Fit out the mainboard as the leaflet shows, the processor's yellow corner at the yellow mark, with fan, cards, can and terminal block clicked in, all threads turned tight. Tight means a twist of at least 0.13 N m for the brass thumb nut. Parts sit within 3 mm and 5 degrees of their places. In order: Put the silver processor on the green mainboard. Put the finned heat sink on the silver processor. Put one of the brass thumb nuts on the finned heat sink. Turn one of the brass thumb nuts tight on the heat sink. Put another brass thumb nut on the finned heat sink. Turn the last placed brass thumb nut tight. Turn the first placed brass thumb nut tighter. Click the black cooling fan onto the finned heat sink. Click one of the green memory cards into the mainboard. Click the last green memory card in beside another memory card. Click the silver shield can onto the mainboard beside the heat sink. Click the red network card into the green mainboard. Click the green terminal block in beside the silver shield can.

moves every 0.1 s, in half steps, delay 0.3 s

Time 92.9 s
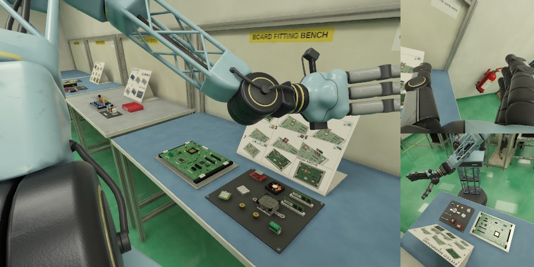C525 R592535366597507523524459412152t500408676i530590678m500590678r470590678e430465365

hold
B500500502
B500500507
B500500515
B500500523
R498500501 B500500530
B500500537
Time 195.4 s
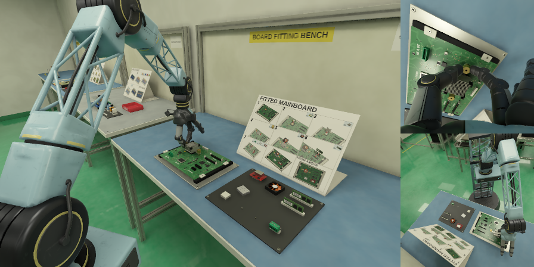C525 R477620491500600500548500588010t500480675i530621660m500514677r470620661e447485400

R500498500500556500500i500492505r500492505
R500498500500558500500i500492505r500492505
R500498500500556500500i500492505r500492505
R502498499500556500500i500492505r500492505
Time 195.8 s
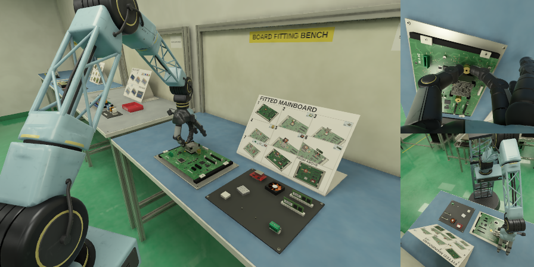C525 R477620491500600500571500570010t500481675i530611668m500514677r470611668e444485401

R500498500500556500500i500492505r500492505
R501498502500548500500
R501498502500526500500
hold
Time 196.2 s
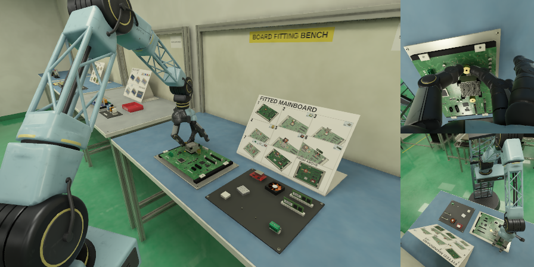C525 R477620491500600500593500537010t500481675i530602673m500514677r470601674e440485403

hold
Rt500524489m500465481
Rt500510496m500486494
Rt500499500m500500501
Rm500501500
hold
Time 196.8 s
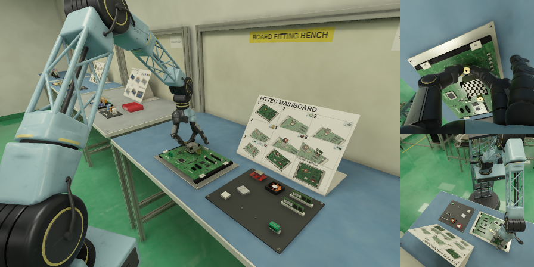C525 R477620491500600500597500526012t500480676i530598675m500515678r470598675e438485403

Rt500500499m500500499
Rt500498499m500502499
Rt500495500i500508496m500507500r500508496
Rt500494500i500515491m500508500r500515491
Rt500496500i500519487m500506500r500514491
R499500498500496500500t500499500i500515489m500502500r500517487
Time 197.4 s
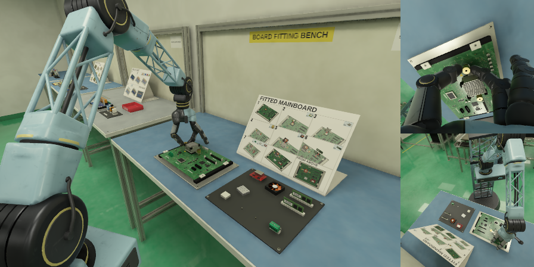C525 R478620491500600500597500526018t500477675i530600675m500518677r470600675e438485403

R499500498500464500500t500501500i500511492r500513489
R500500500500428500500t500502500i500508493r500511491
R502500499500404500500
R500500500500398500500i500503497
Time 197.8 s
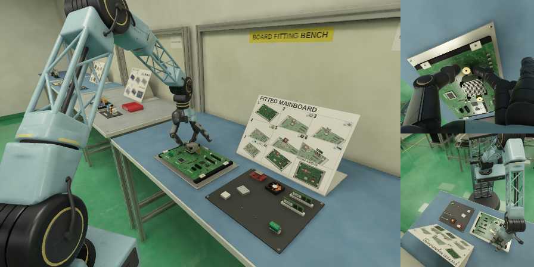C525 R477620491500600500594500535027t500473676i530619662m500523678r470618662e439485403

R498500501500416500500t500502500m500498500r500501499
R500500500500456500500t500504500m500496500
hold
Rt500504500m500496500
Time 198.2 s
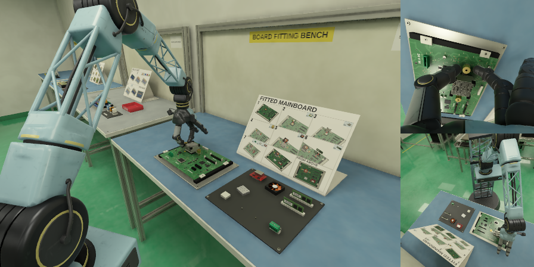C525 R477620491500600500553500585025t500475675i530620661m500523678r470624657e447484400

Rt500504500m500496500
Rt500499500m500496500
Rm500496500
Rm500496500
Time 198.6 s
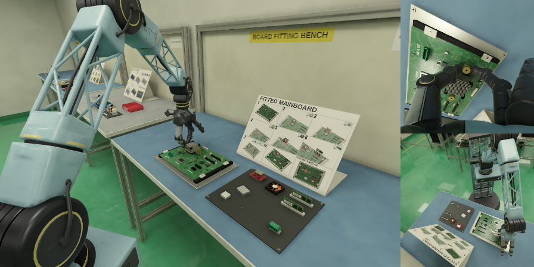C525 R477620491500600500548500588017t500479676i530621660m500518678r470625657e447484400

Rt500505499m500494498r500499501
Rt500517494i500500499m500478490r500495505
Rt500527488i500497503m500463479r500493506
Rt500529486i500494505m500459474r500493506
R500498500500510500500t500529486i500493505m500458474r500492506
R500498500500530500500i500493505r500492506
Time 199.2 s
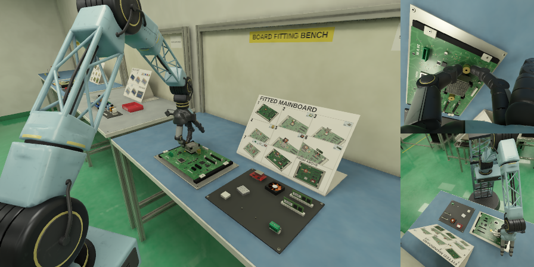C525 R477620491500600500548500588011t500480675i530619662m500514677r470623659e447485400

R500498500500548500500i500494504r500492506
R500498500500556500500i500494504r500492505
R500498500500558500500i500494504r500492505
R500498500500558500500i500494504r500493505
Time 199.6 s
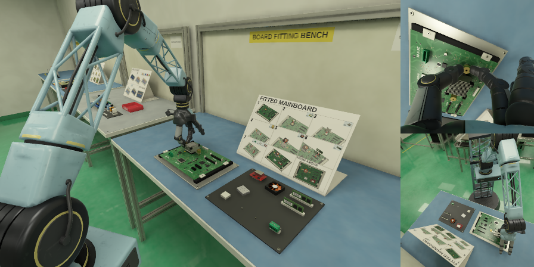C525 R477620491500600500559500580010t500481675i530611668m500514677r470613666e445485401

R500498500500558500500r500492504
R500498500500556500500i500498501r500495503
R500498500500546500500r500500499
R501498502500526500500r500498501
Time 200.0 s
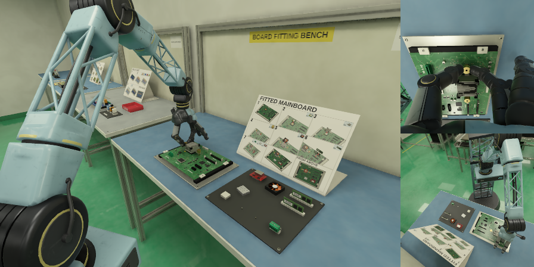C525 R477620491500600500587500550010t500481675i530605672m500514677r470605672e441485402

Ri500499500
Ri500498501r500496502
hold
Rt500517493m500475488r500499500
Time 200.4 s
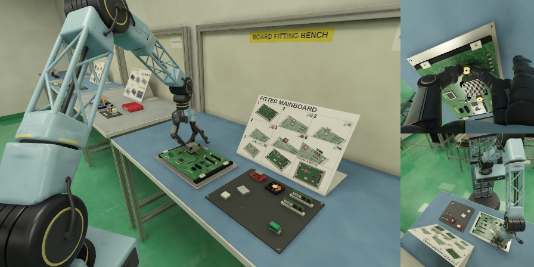C525 R477620491500600500597500526010t500481675i530603673m500514677r470601674e438485403

Rt500502499i500501500m500497499r500502499
Rt500499500i500501499m500501500
hold
Rt500500499
Rt500500499m500500499
Rt500497500m500503500
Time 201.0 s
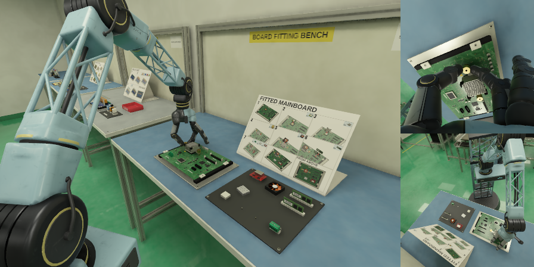C525 R477620491501600500597499526014t500478676i530602673m500516678r470600674e438485403

Rt500496500m500504500
hold
Rt500498500i500504498m500503500r500504498
R499500498500482500500t500500501i500513492m500503500r500514491
R499500498500446500500t500501500i500516489r500516490
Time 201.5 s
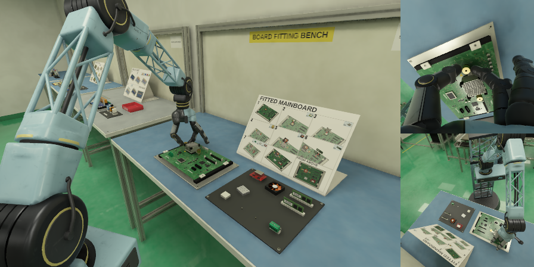C525 R478620491500600500597500526021t500475675i530603673m500519677r470600674e438485403

R500500500500414500500i500514490r500516489
R500500500498400501500i500511491m500501501r500513490
R500500500498402501500t500501500i500508493r500510492
R500500500500436500500t500504500m500496500
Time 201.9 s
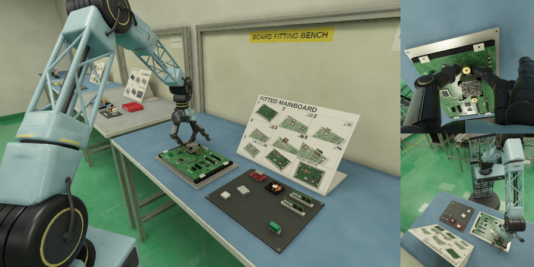C525 R477620491500600500583499556024t500475676i530617663m500522677r470615665e442485402

R500498500500474500500m500495500
Rt500504500m500495500
Rt500504500m500495500
Rt500499500m500495500
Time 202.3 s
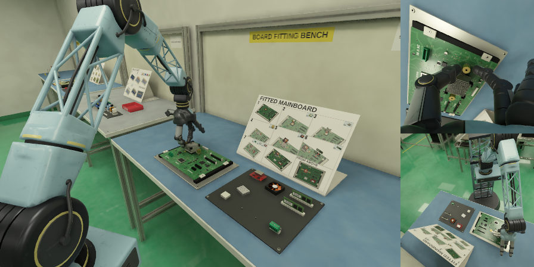C525 R477620491500600500547500588019t500477676i530624657m500520678r470625657e447485400

Rt500499500m500495500
Rt500505498i500499501m500493497r500499501
Rt500517493i500495505m500477488r500496503
Rt500528487i500493506m500462477r500493506
R500500500500502500500t500530485i500493506m500458473r500492507
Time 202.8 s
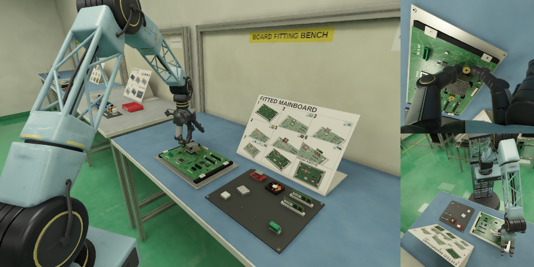C525 R477620491500600500548500588014t500478676i530625657m500515679r470625657e447485400

R502500499500520500500i500492506m500459474r500492506
R502498499500542500500i500492506r500492506
R500498500500556500500i500492506r500492506
R500498500500558500500i500492505r500492505
